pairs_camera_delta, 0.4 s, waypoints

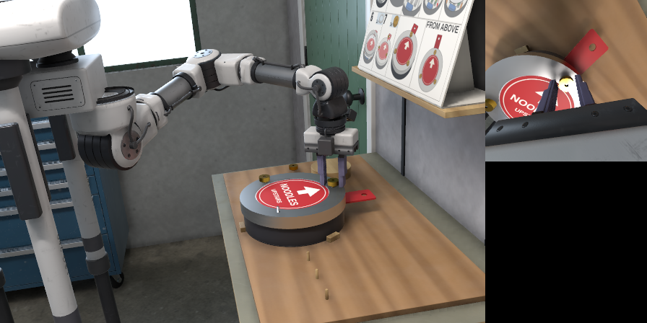R 206 43 1141, 10 93 35, 88 8 -46, 33. Base. Camera 564, -10 -93 -35

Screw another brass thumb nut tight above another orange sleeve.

position x=+1 y=+0 z=+0 rotation rx=-4.4 ry=-39.8 rz=-15.3 grip=-13 | base forward=+0 left=+0 turn_left=+0.0
